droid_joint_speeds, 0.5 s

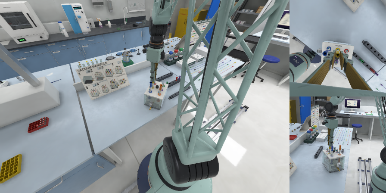R joints 24 16 126 0 38 122, 536 -225 259, 1 0 -100, 56 -83 1, 18. Torso joints 159. Base. Head -33 48. Camera 47 168 727, 57 -36 -74, -54 -84 0

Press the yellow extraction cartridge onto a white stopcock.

[0.00, 0.01, -0.01, 0.00, 0.01, 0.00, 0.82, 0.000, 0.000, 0.000, 0.000, 0.00, 0.00]
